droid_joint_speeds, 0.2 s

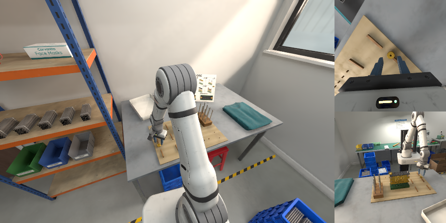R joints -12 29 124 0 28 45, 482 87 883, 0 0 -100, 55 83 0, 40. Torso joints 518. Base. Camera 7 131 1559, 75 -17 -64, -22 -98 0

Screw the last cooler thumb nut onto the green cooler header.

[-0.01, 0.13, 0.00, 0.00, -0.12, -0.08, 0.64, 0.000, 0.000, 0.000, 0.00]
